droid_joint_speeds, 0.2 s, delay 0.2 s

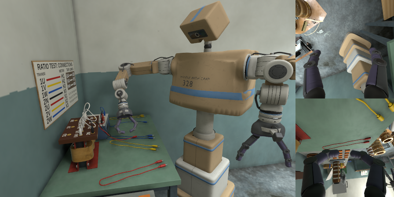R joints 84 71 -109 115 -36 1 -12, 370 -276 132, 26 51 -82, -80 59 11, 25, tips 0 -21 130, 0 21 130. L joints 101 61 -102 142 -84 1 -71, 251 331 182, 0 0 -100, 47 -88 0, 126, tips 0 75 146, 0 -74 147. Torso joints 532. Base. Camera 880 400 531, -69 -69 -23, -70 71 -3

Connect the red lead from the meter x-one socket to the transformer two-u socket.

[0.07, -0.06, -0.08, -0.13, -0.32, 0.24, -1.00, 0.80, 0.000, 0.000, 0.000, 0.000, 0.000, 0.000, 0.00, 0.00, 0.00, 0.00, 0.00, 0.00, 0.00, 0.00, 0.000, 0.000, 0.000, 0.000, 0.000, 0.000, 0.000, 0.000, 0.000, 0.00]
